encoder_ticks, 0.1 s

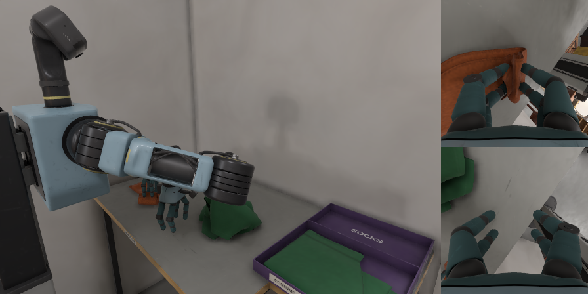R joints 68 54 -92 140 -113 87 62, 289 -139 116, 0 0 -100, -91 -42 0, 59, tips 19 -38 131, 19 37 131, -19 37 131, -19 -37 131. L joints 31 43 -39 78 83 -101 64, 401 248 36, -42 -40 -82, -59 -56 58, 15, tips 19 16 131, 19 -15 130, -19 -14 130, -19 15 131. Torso joints 744. Base. Camera -105 -785 574, 66 70 -27, 72 -69 -3
2827,2663,997,3636,757,3034,2749,59,19,-38,131,19,37,131,-19,37,131,-19,-37,131,2401,2537,1607,2941,2990,895,2773,15,19,16,131,19,-15,130,-19,-14,130,-19,15,131,744,0,0,2048

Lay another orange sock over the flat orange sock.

2827,2663,997,3637,757,3034,2749,59,19,-37,131,19,38,131,-19,37,131,-19,-37,131,2387,2563,1604,3010,2950,927,2809,31,19,23,131,19,-24,131,-19,-24,131,-19,23,131,744,0,0,2048
